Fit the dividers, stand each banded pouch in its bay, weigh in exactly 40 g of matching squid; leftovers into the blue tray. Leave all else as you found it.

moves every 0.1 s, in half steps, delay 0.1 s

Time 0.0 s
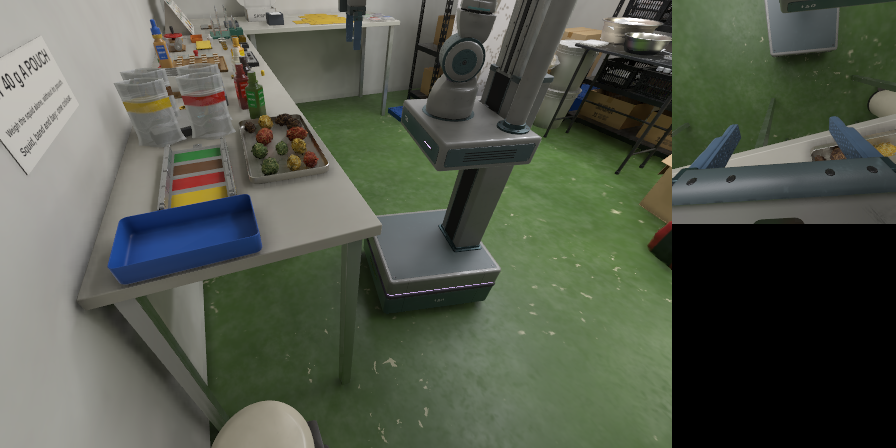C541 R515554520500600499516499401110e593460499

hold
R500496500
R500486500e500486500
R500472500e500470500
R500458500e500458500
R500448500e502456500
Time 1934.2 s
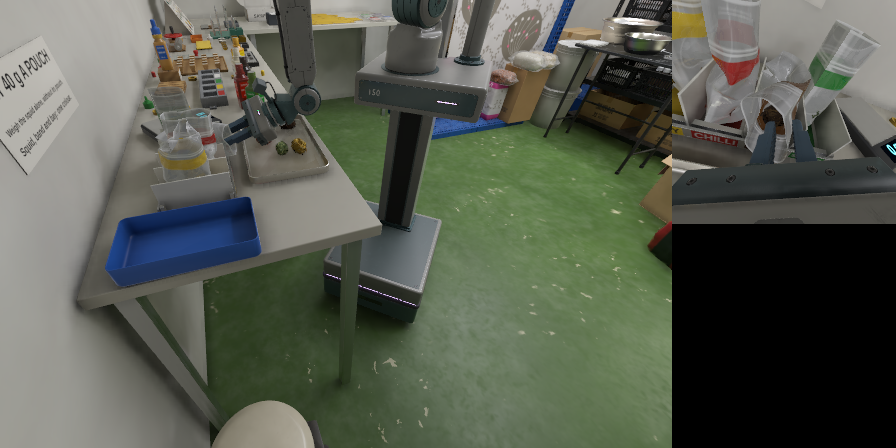C541 R431588429410538481464456582020e486477439

hold
hold
hold
hold
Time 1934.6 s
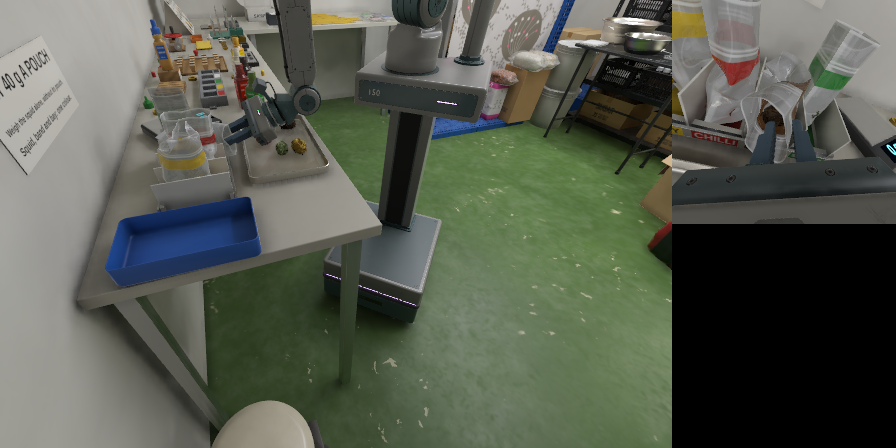C541 R431588429410538481464456582020e486477439

hold
hold
hold
hold
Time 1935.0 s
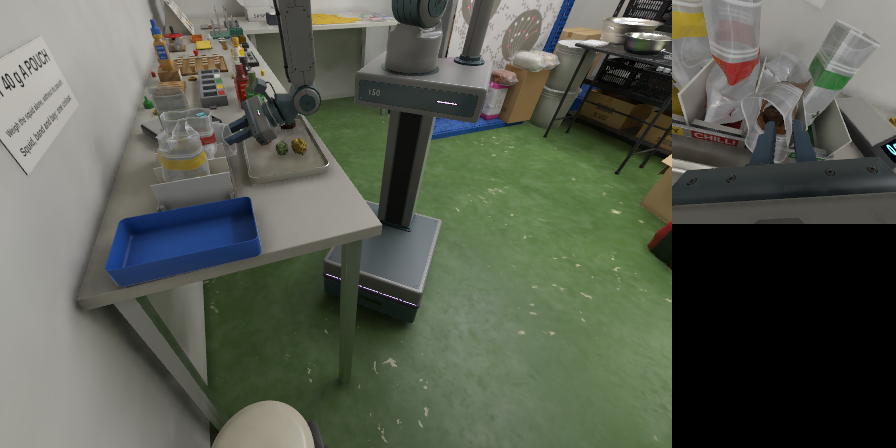C541 R431588429410538481464456582020e486477439

hold
hold
hold
hold
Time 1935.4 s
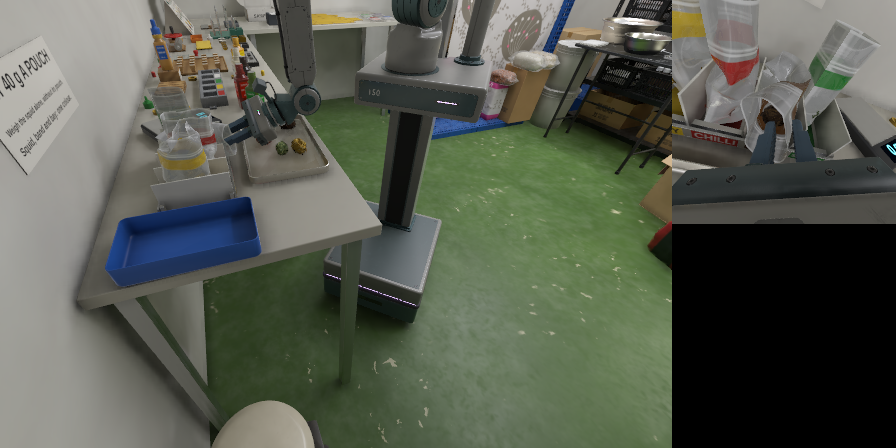C541 R431588429410538481464456582020e486477439

hold
R500500500500500500497
R500500500500500500497
R500500500500500500497
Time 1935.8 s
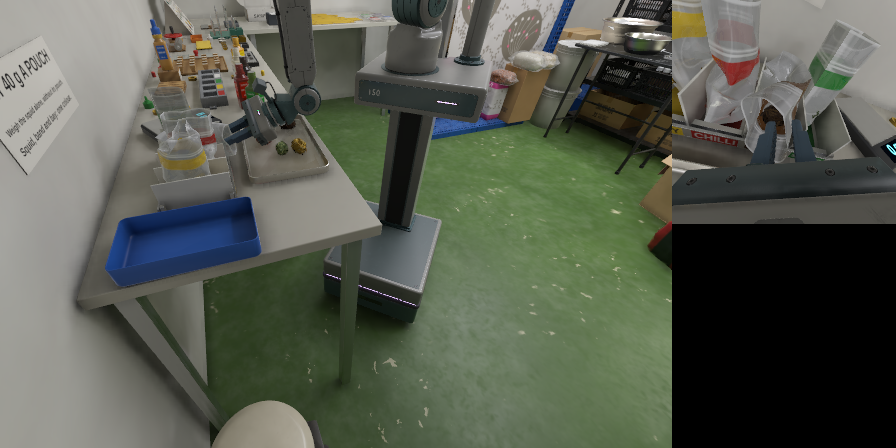C541 R431588429410538481464456582017e486477439

hold
R500500500500500500497
hold
R500500500500500500497
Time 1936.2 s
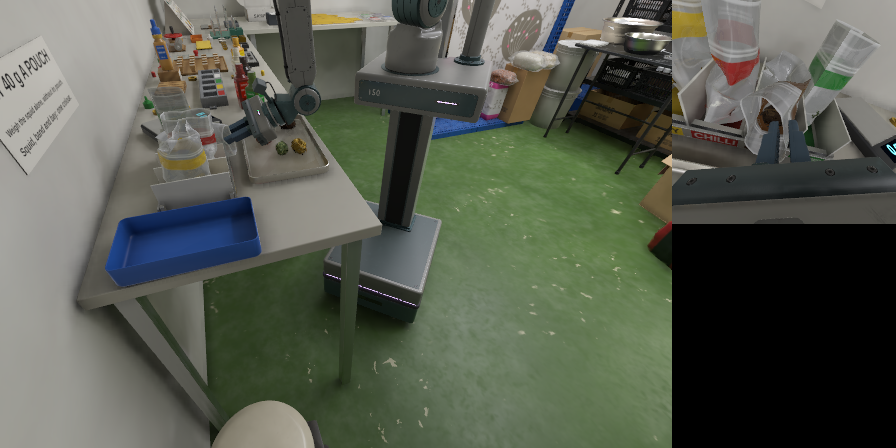C541 R431588429410538481464456582011e486477439

hold
R500500500500500500497
hold
hold
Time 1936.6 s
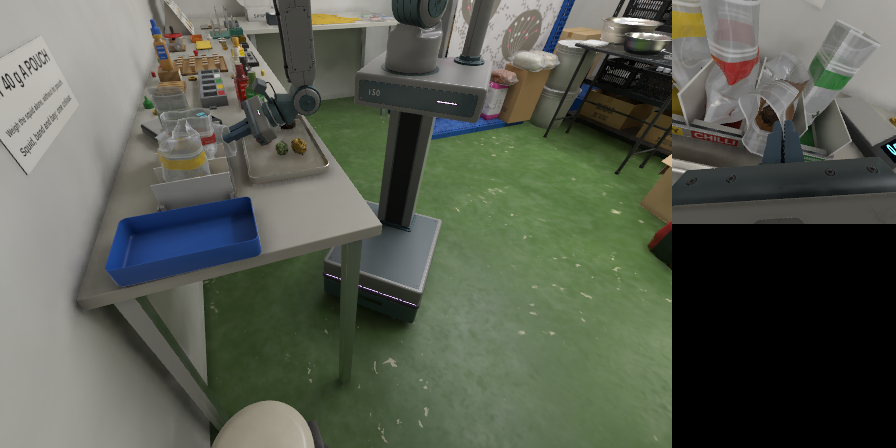C541 R431588429410538481464456582002e486477439

hold
hold
R502478499493502488500
R501456497486506478500e516424556
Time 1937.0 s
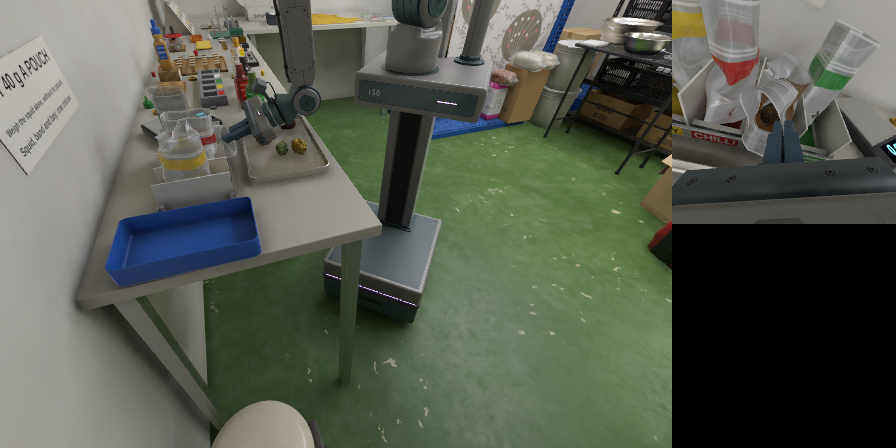C541 R431588429410538481464456582001e486477439

R499438498485508471500e522406580
R497440497486508469500
R492442492486508469500
R492446491488508468500
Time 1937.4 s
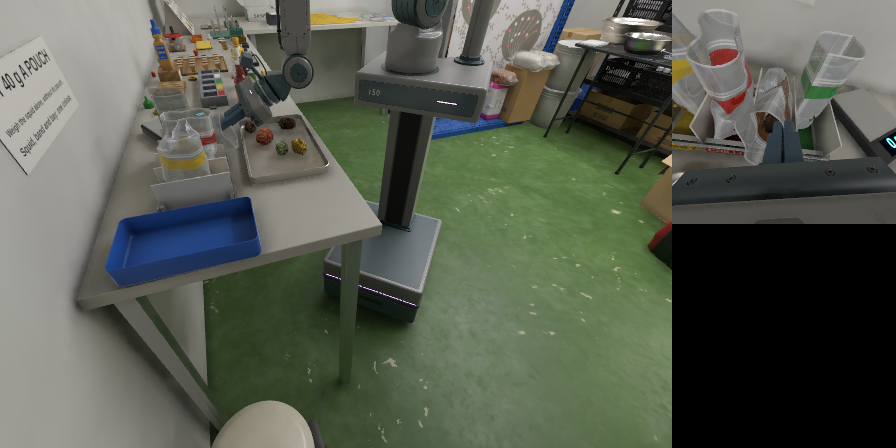C541 R431578428417552481461470587001e491461452

R492448492488508468500
R492452492490506472500
R496470495495504483500
hold
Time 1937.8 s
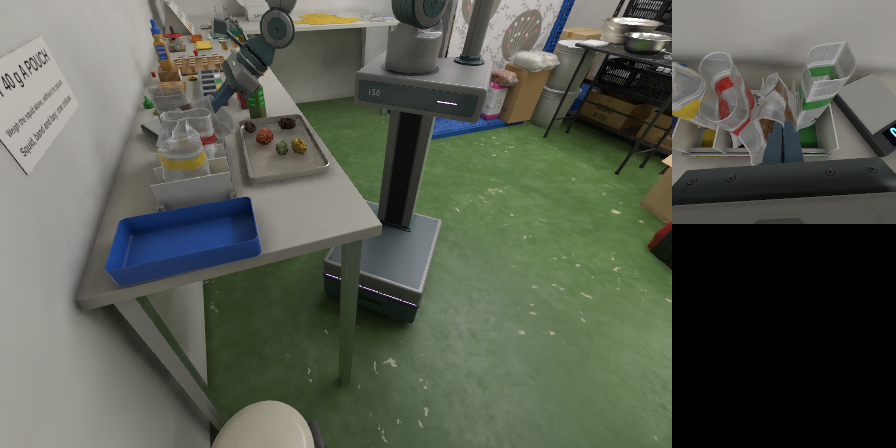C541 R429567427429567480462486591001e500448462

R502500499499500498500
R500500500
hold
hold
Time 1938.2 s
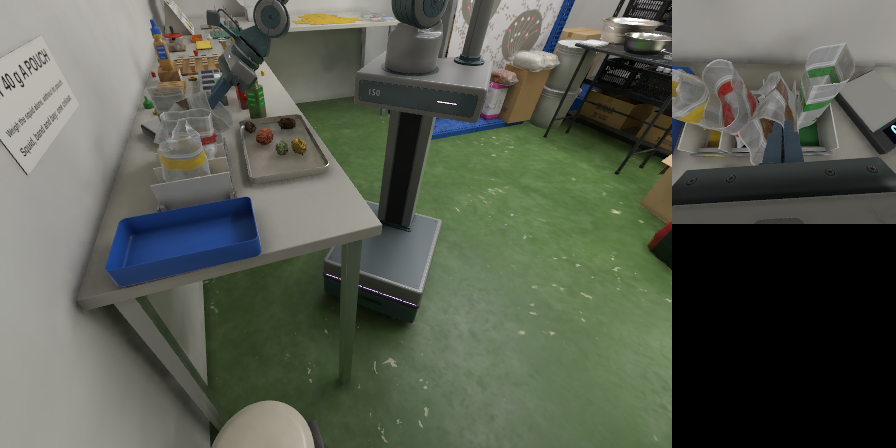C541 R429566427431569480462488592001e501447462

hold
hold
hold
hold
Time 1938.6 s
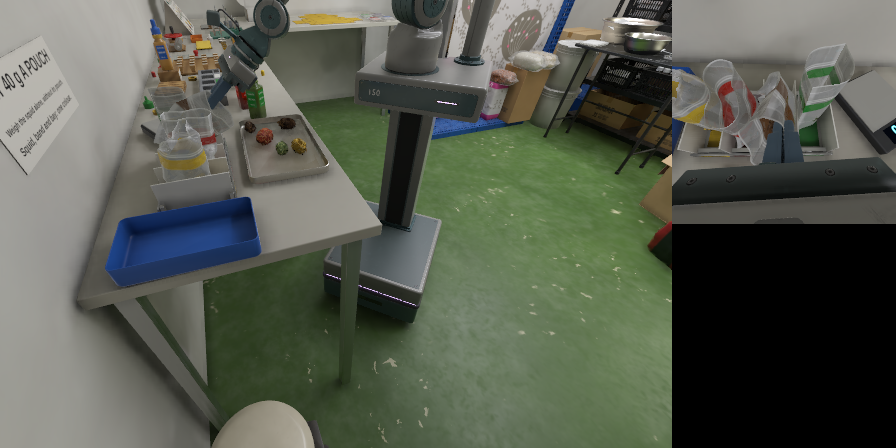C541 R429566427431569480462488592001e501447462

hold
hold
hold
hold
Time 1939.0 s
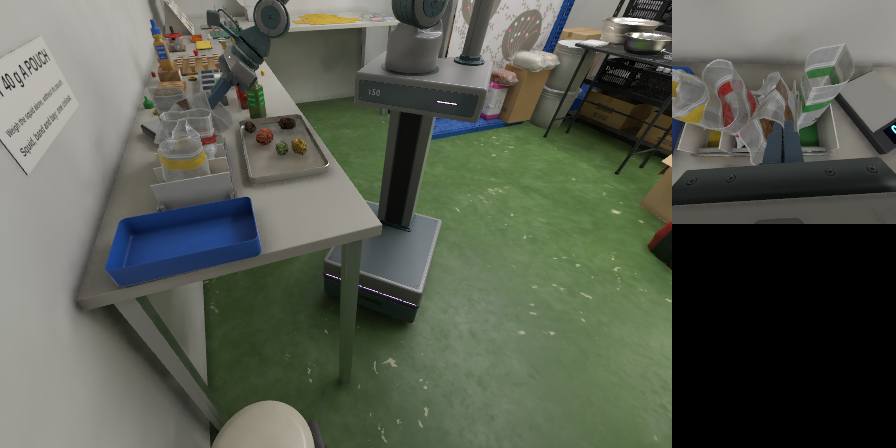C541 R429566426431569480462488592001e501447462

hold
R497502503502500495500
R492506508504500489500
R489506509506500484500e511498484
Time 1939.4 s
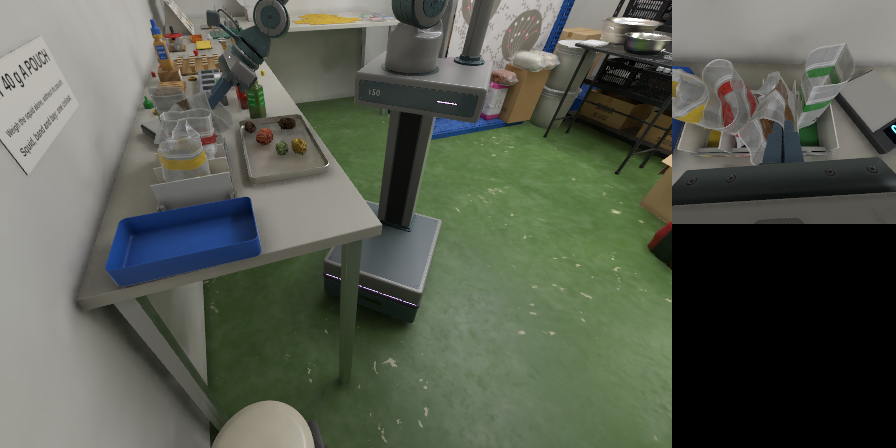C541 R429566427431570480462488592001e501447462

R487504510507502477500
R487496506506500473500
R489486500503498472500
R490478498500496474500
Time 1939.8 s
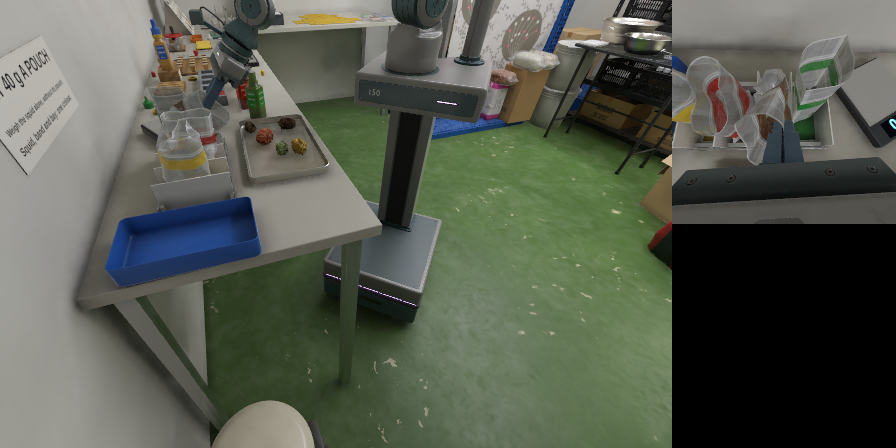C541 R426567428442580484461490591001e504447459

R495474489499494477500
R497474488496494482500e513498485
R500480489497496488500
R499488494498498495500
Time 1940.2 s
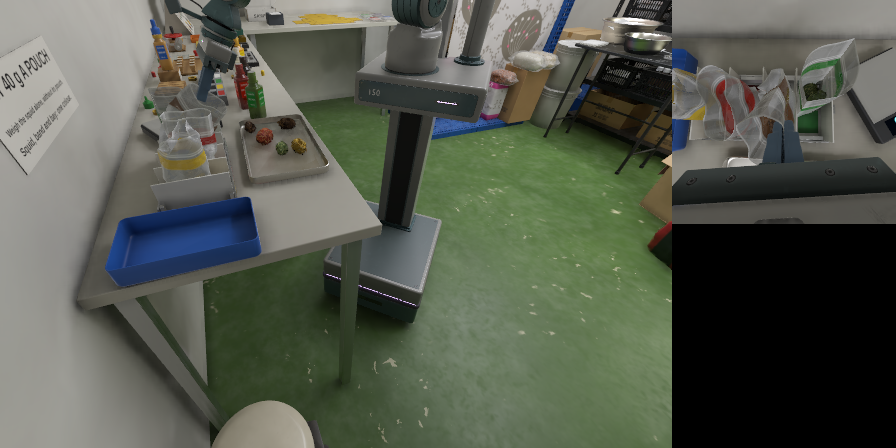C541 R425563427456588482457497590001e507446455

hold
hold
hold
hold
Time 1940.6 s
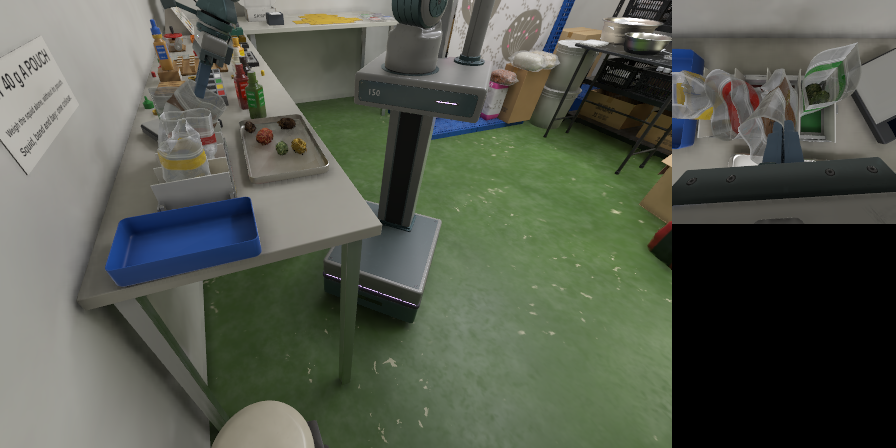C541 R425561426459589480456500590001e508446455

hold
hold
R495498498507496486500
R488496497515492474500
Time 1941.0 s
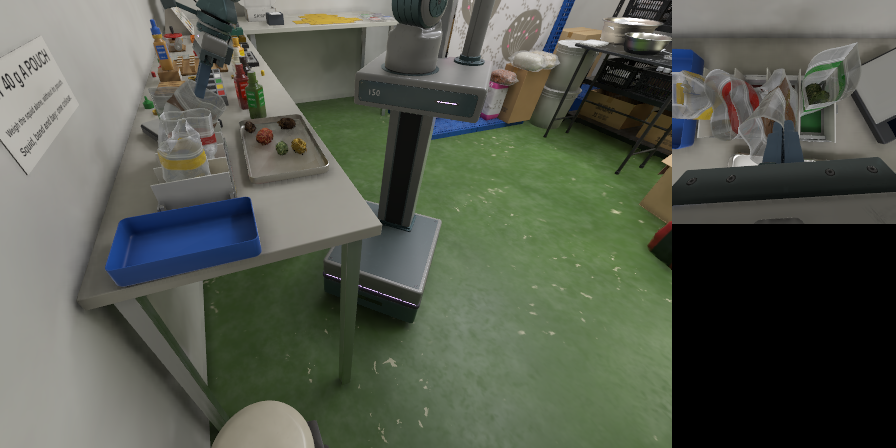C541 R425561426459589480456500590001e508446455

R482496495519488468500
R481496497519488468500
R482496499519490468500
R484498498520488470500
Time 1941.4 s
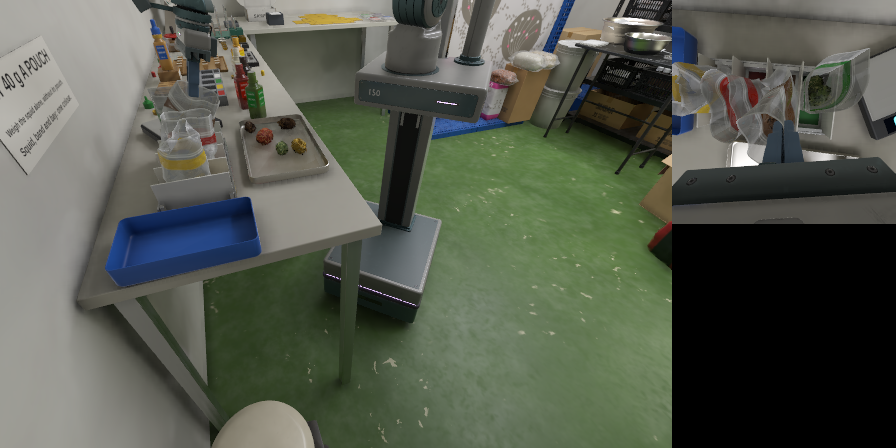C541 R422560425479597488449500586001e504453446

R483502496520486472500
R482502499520484472500
R482504499520482472500
R484504498519484474500
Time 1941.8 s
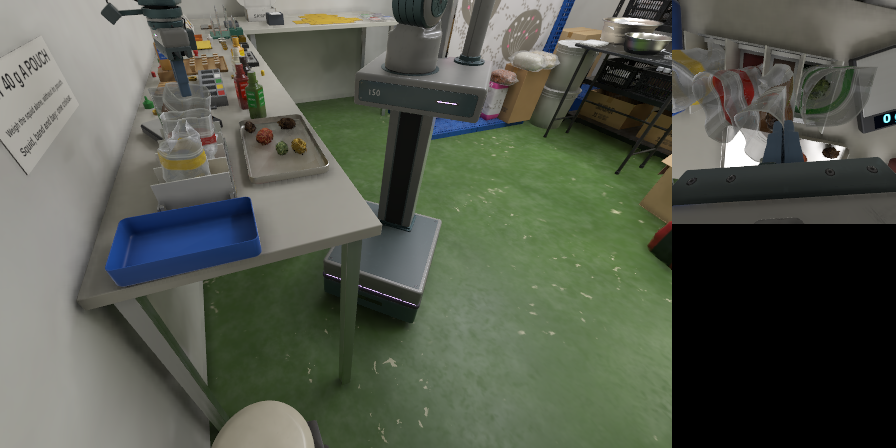C541 R418560424500600501442500581001e496464441

R491504500512490484500
hold
hold
R500498500
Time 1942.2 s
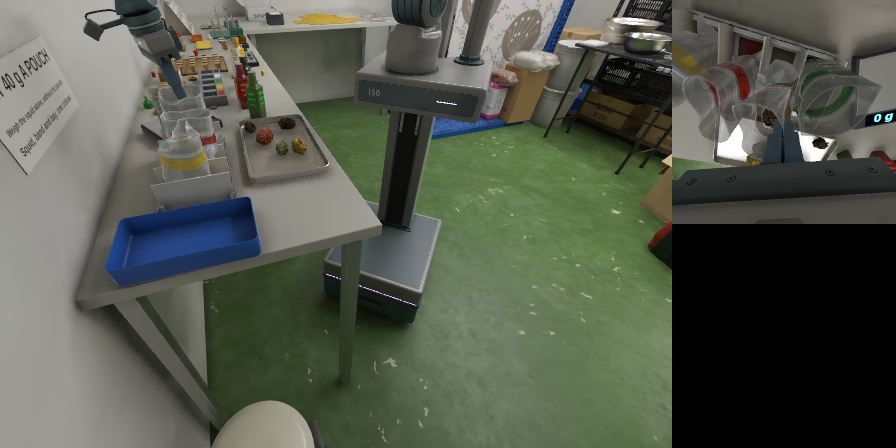C541 R416561424512599510435500576001e489474439

hold
hold
hold
hold
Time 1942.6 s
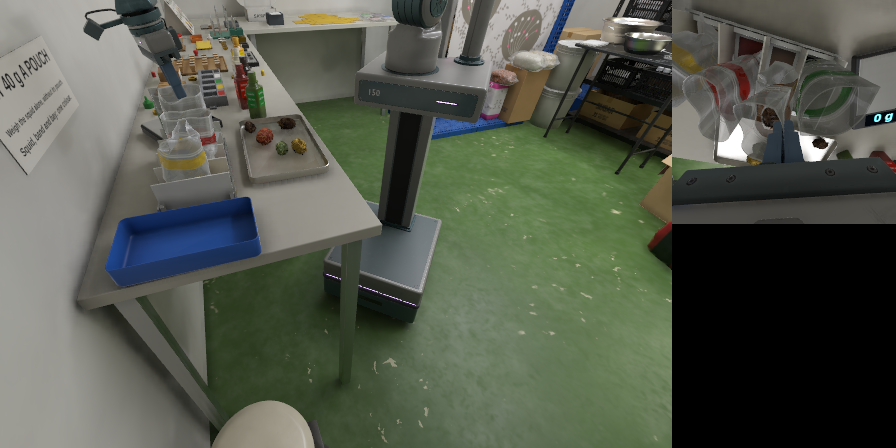C541 R415561424512599510435500576001e489474439

hold
hold
hold
hold
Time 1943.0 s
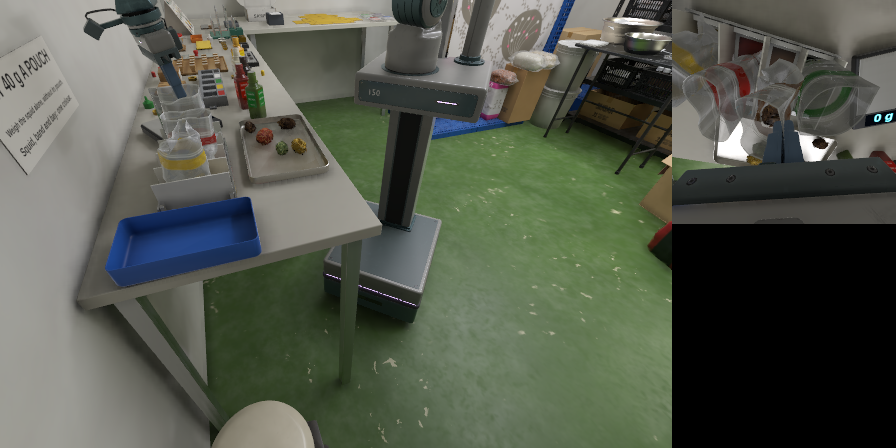C541 R416561424512599510435500576001e489474439

hold
hold
hold
hold
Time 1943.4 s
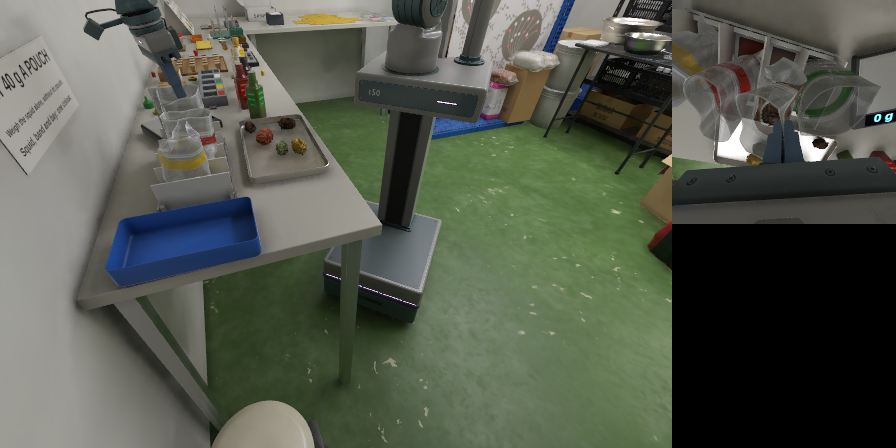C541 R416561424512599510435500576001e489474439

hold
hold
hold
hold
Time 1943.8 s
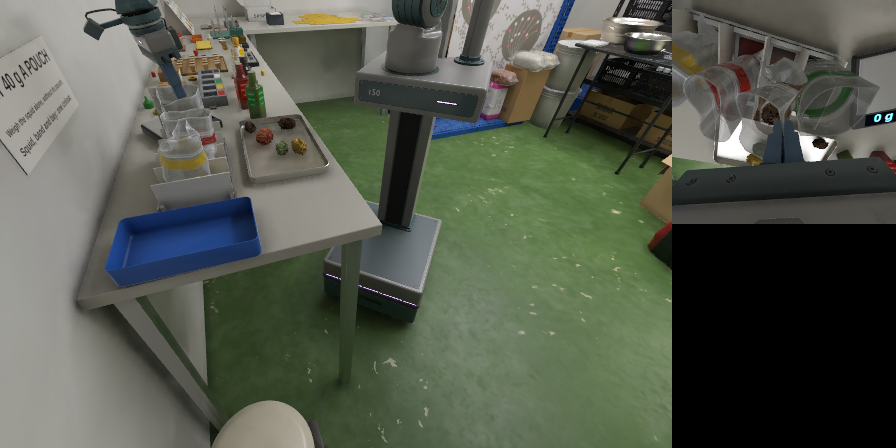C541 R416561424512599510435500576001e489474439

hold
hold
hold
hold
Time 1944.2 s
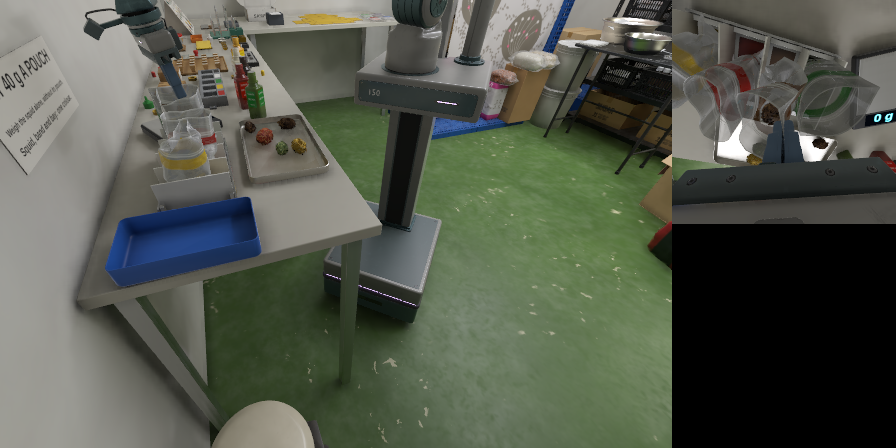C541 R416561424512599510435500576001e489474439

hold
hold
hold
hold
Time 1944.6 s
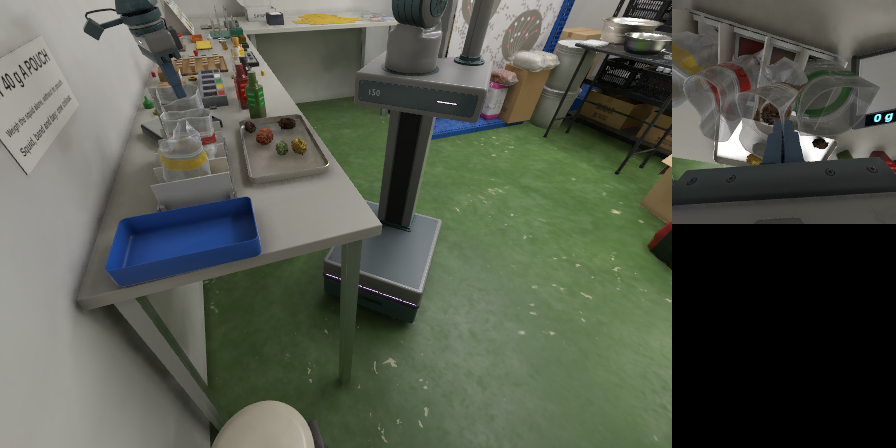C541 R416561424512599510435500576001e489474439

hold
hold
hold
hold
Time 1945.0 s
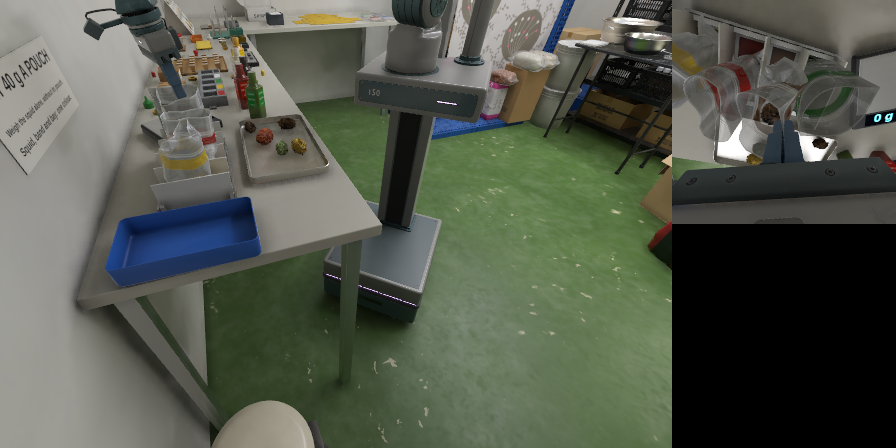C541 R416561424512599510435500576001e489474439

hold
hold
hold
hold
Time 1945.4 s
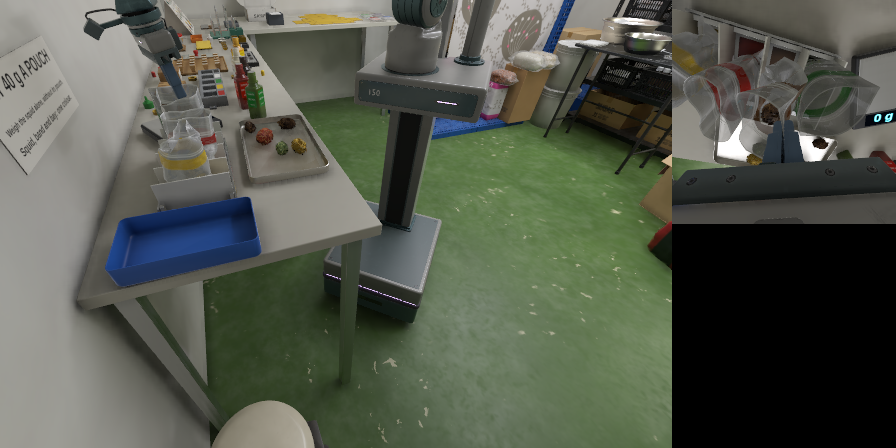C541 R416561424512599510435500576001e489474439

hold
hold
hold
hold
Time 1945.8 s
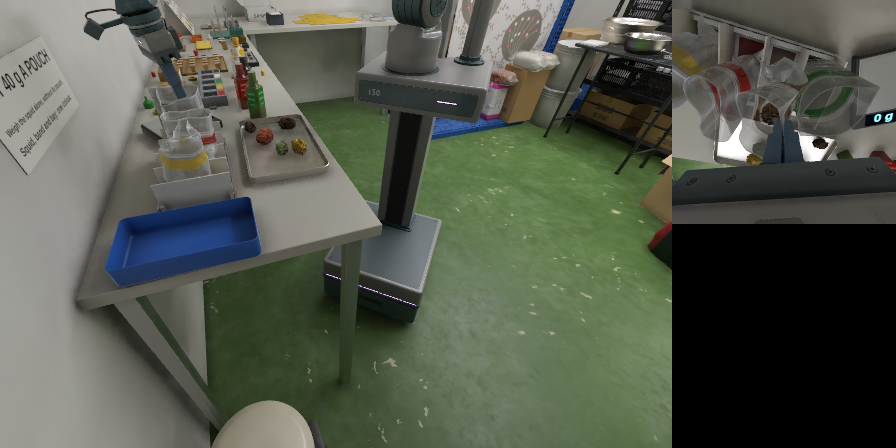C541 R416561424512599510435500576001e489474439

hold
hold
hold
hold
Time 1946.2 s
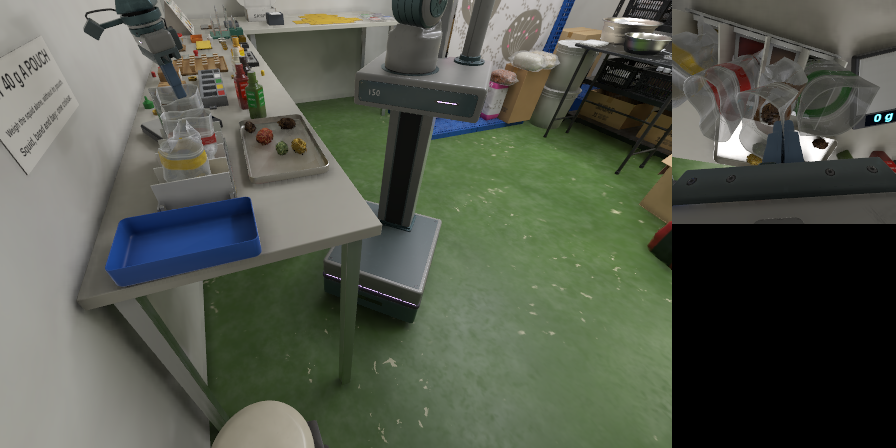C541 R416561424512599510435500576001e489474439

hold
hold
hold
hold
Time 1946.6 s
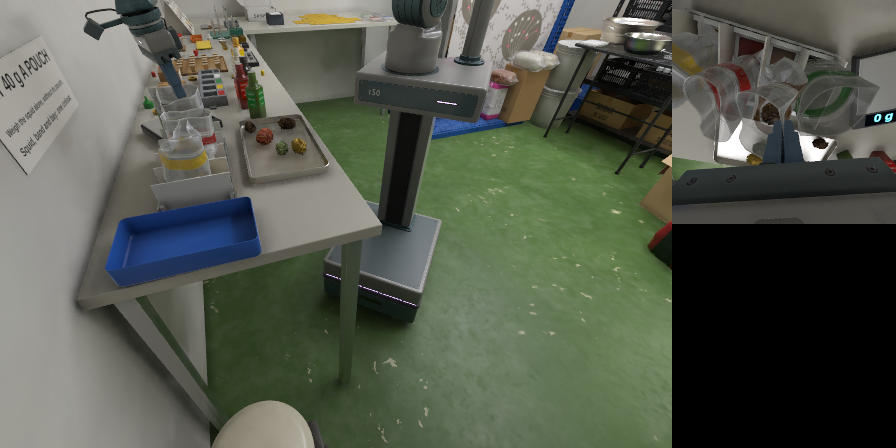C541 R416561424512599510435500576001e489474439

hold
hold
hold
hold
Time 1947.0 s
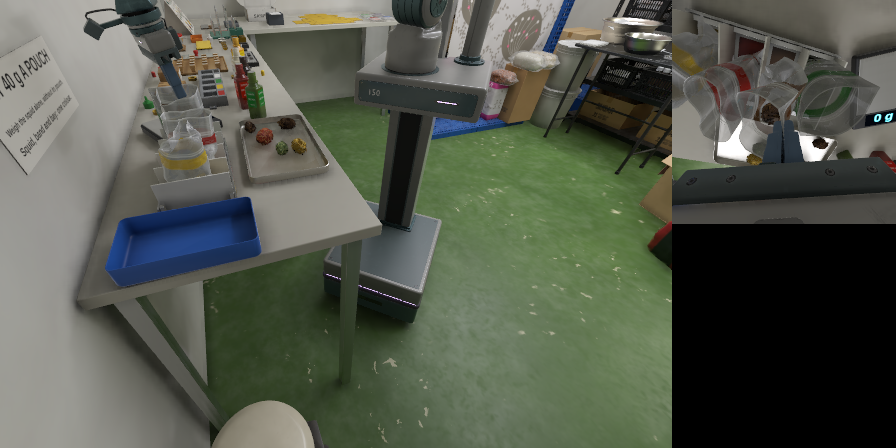C541 R416561424512599510435500576001e489474439

hold
hold
R490502502500514500500
R481502506500528500500
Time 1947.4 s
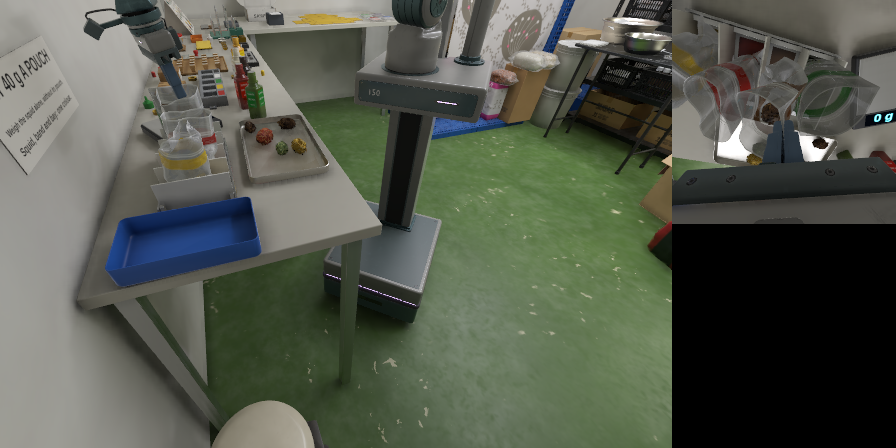C541 R416561424512599510435500576001e489474439

R483502505500524500500
hold
hold
hold
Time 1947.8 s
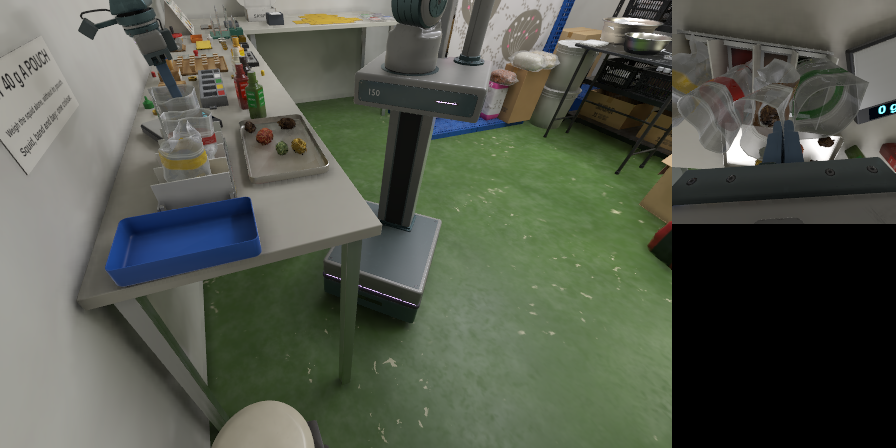C541 R413561425513599508446500584001e486477440

hold
hold
hold
hold
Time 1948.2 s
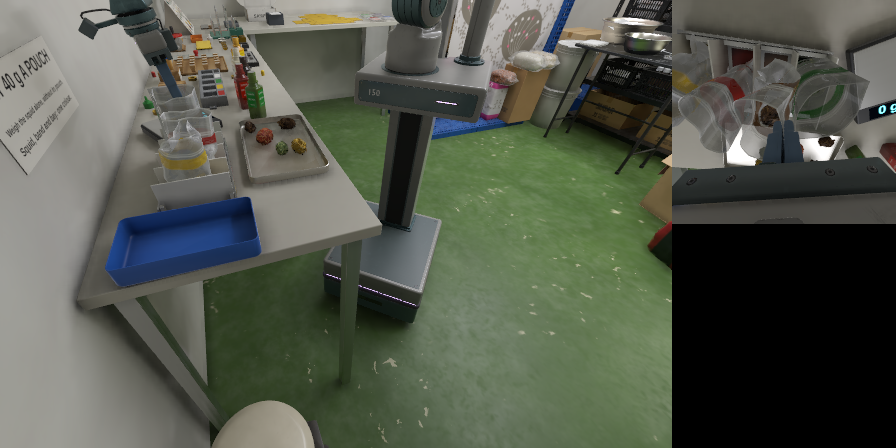C541 R413561425513599508446500584001e487477440

hold
hold
hold
hold
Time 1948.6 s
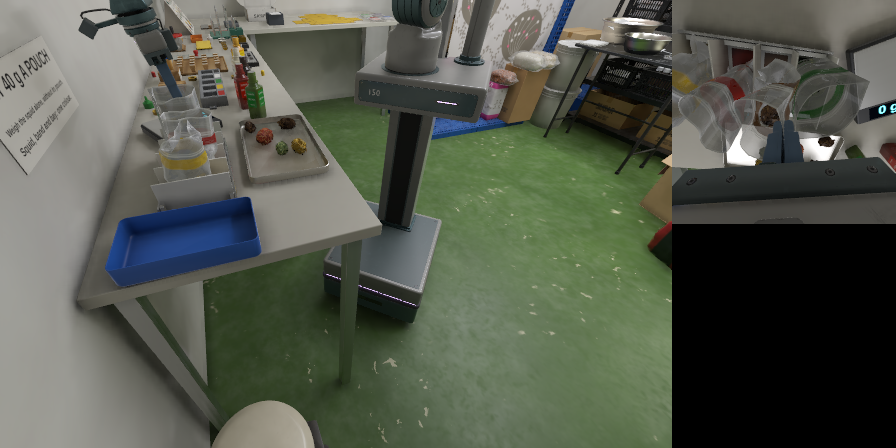C541 R413561425513599508446500584001e487477440

hold
hold
hold
hold
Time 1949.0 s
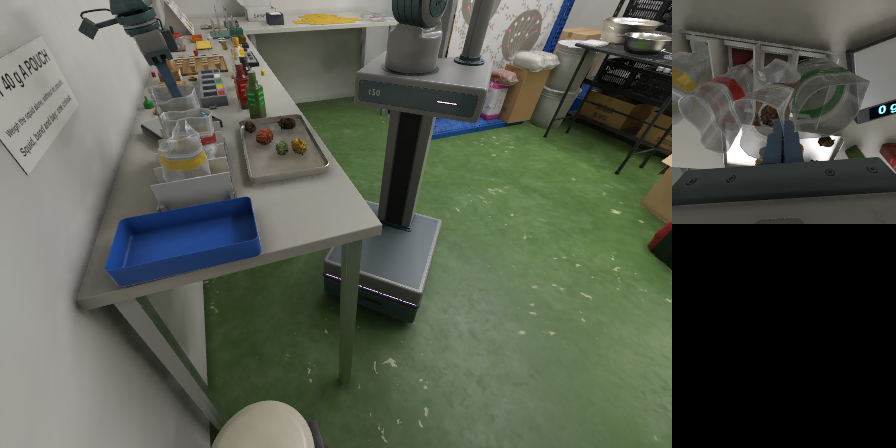C541 R413561425513599508446500584001e487477440

hold
hold
hold
hold
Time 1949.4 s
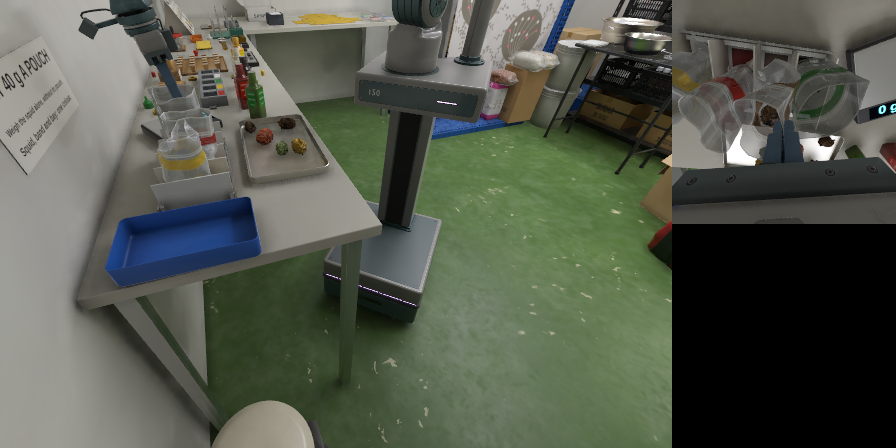C541 R413561425513599508446500584001e487477440

hold
hold
hold
hold
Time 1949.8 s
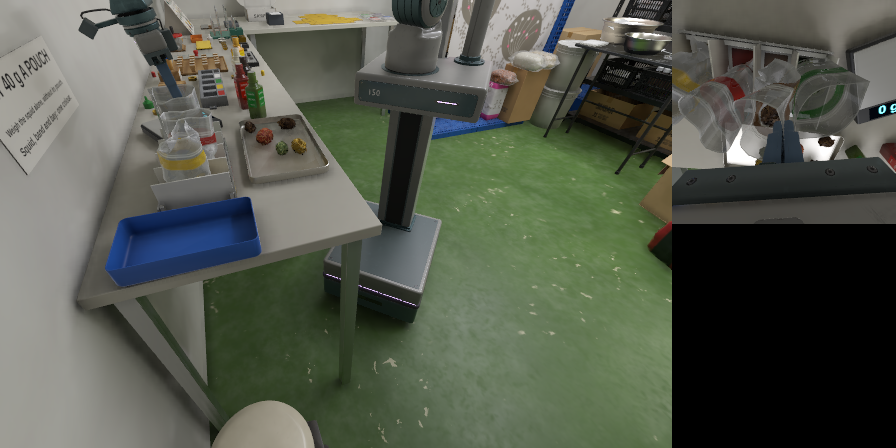C541 R413561425513599508446500584001e487477440

hold
hold
hold
hold
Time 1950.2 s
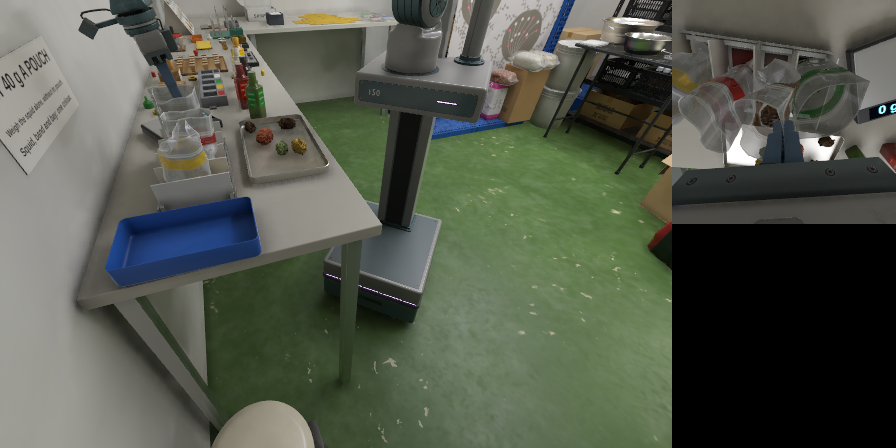C541 R413561425513599508446500584001e487477440

hold
hold
hold
hold
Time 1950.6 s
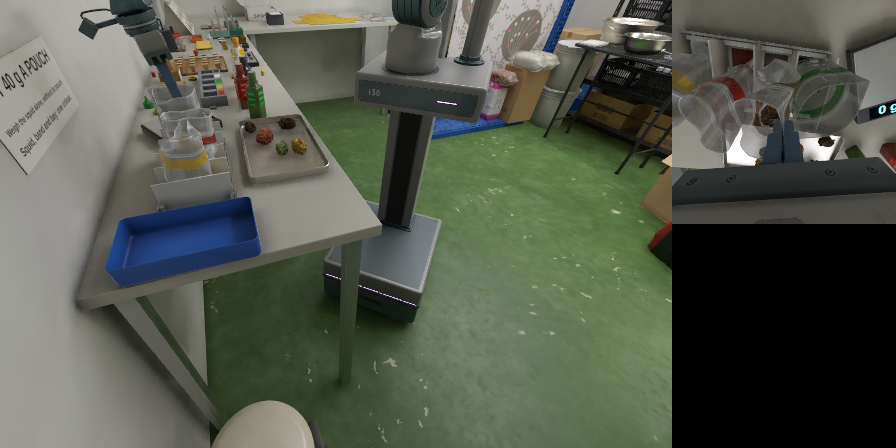C541 R413561425513599508446500584001e487477440

hold
hold
hold
hold
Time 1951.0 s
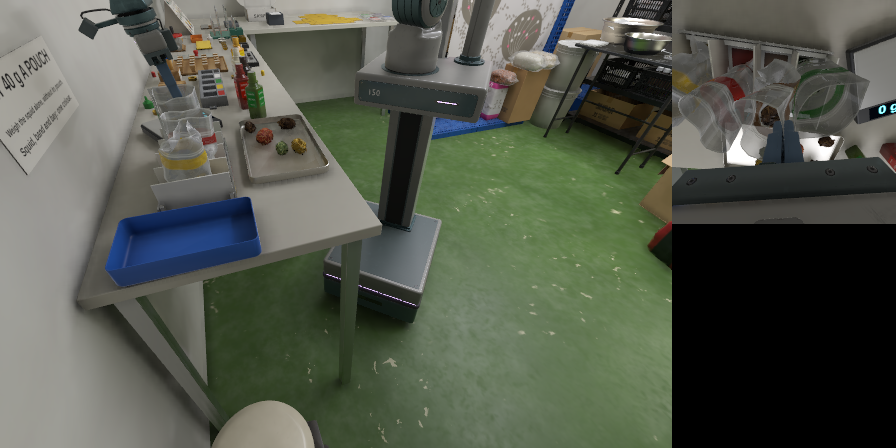C541 R413561425513599508446500584001e487477440

hold
hold
hold
hold
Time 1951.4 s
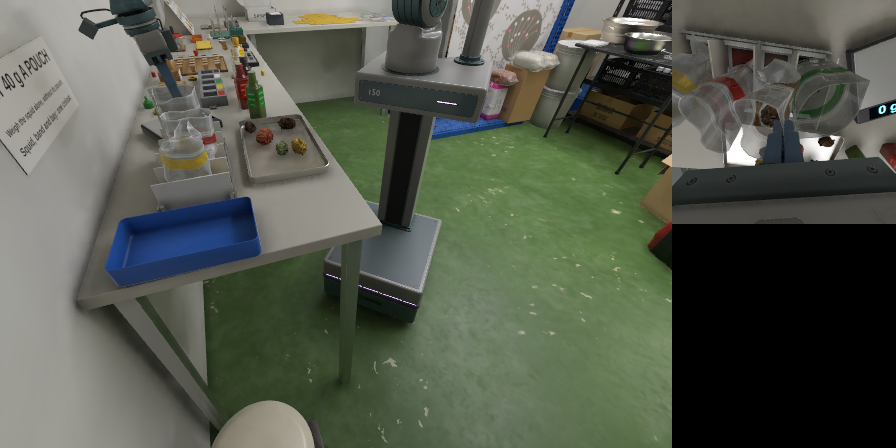C541 R413561425513599508446500584001e487477440

hold
hold
hold
hold
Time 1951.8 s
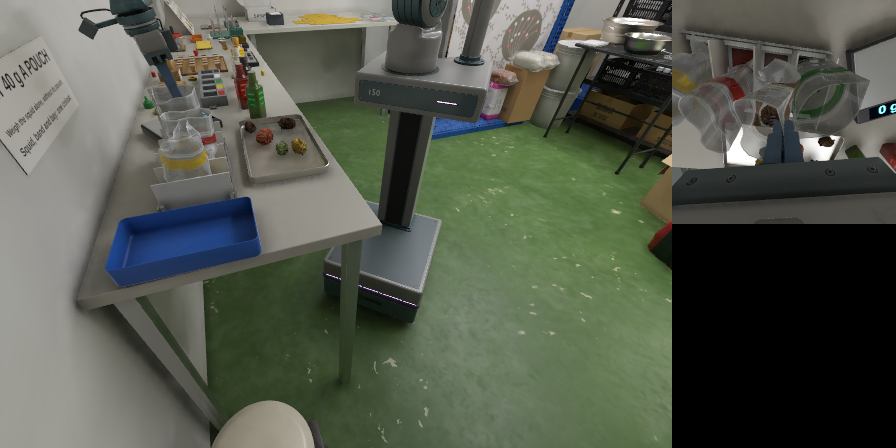C541 R413561425513599508446500584001e487477440

hold
hold
hold
hold
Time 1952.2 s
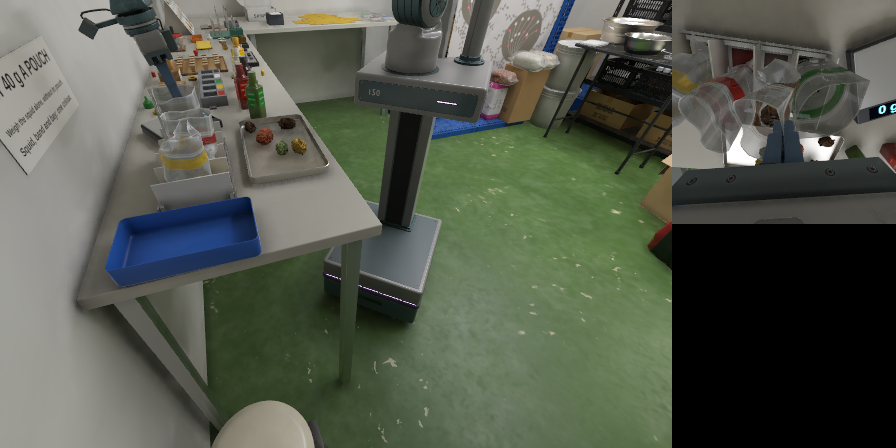C541 R413561425513599508446500584001e487477440

hold
hold
hold
hold
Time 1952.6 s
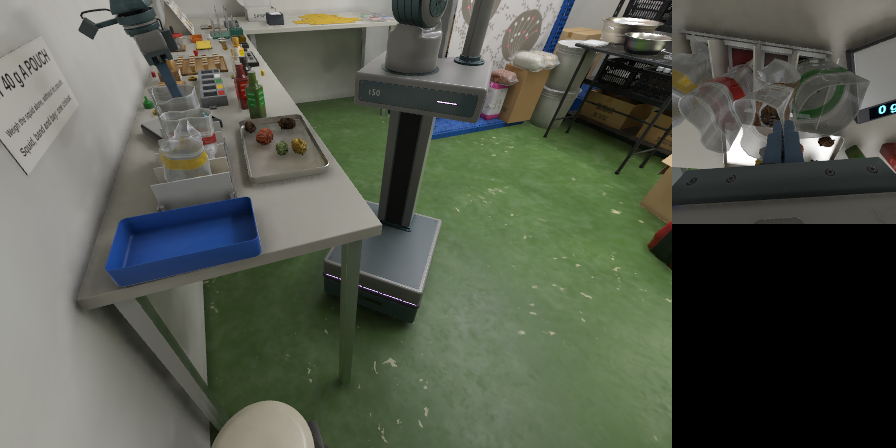C541 R413561425513599508446500584001e487477440

R504508500506500489500
R511514500515498478500
R513514501518496472500
R513506501517494475500
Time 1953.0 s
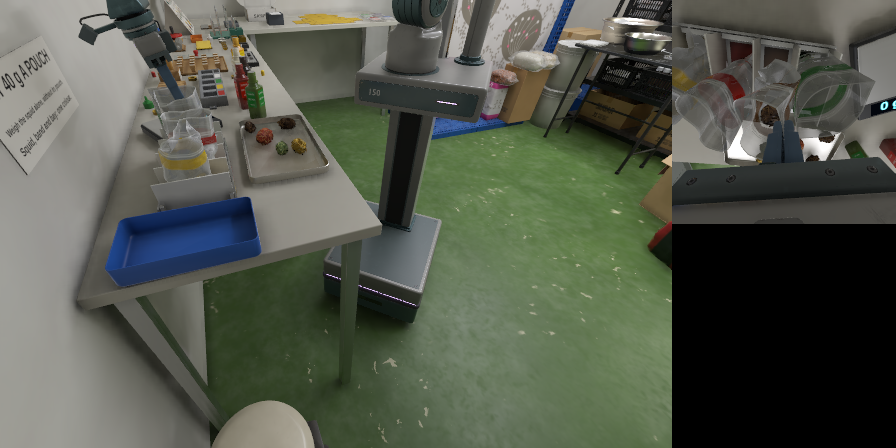C541 R414562425518598511446500584001e484482439

R512500501511496484500
hold
hold
hold
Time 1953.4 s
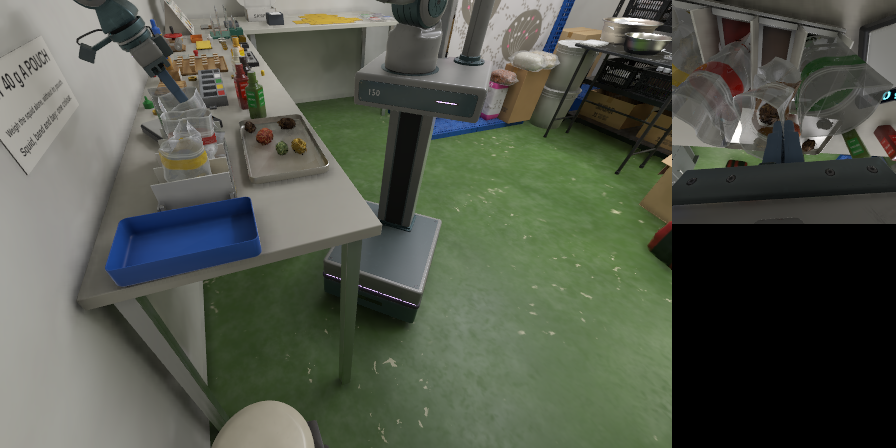C541 R416563425531593521443500582001e480491439

hold
hold
hold
hold
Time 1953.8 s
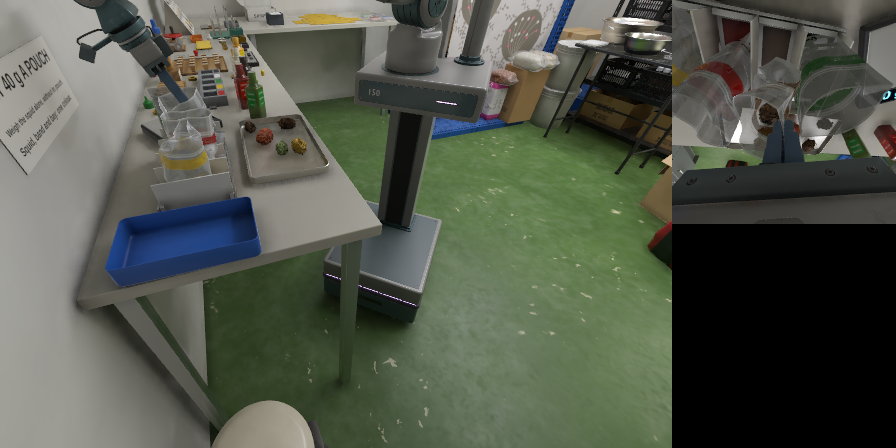C541 R416563425531593521443500582001e480491439

hold
hold
hold
hold
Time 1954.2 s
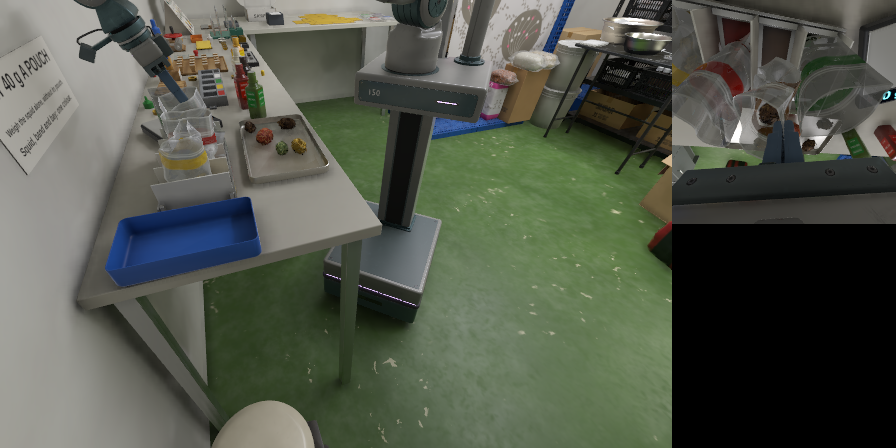C541 R416563425531593521443500582001e480491439

hold
hold
Re503510488
Re507516477
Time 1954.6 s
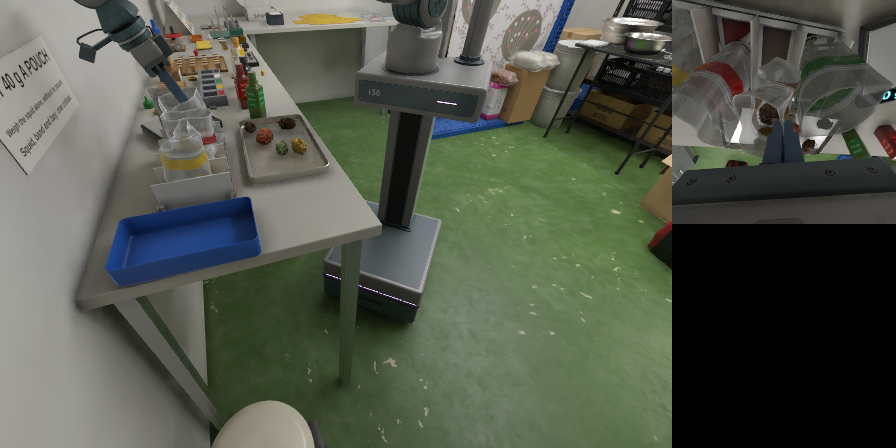C541 R416563425531593521443500582001e480491439

R501500497e510522472
R503500497499500498500e508524474
Re507524477
Re507526477
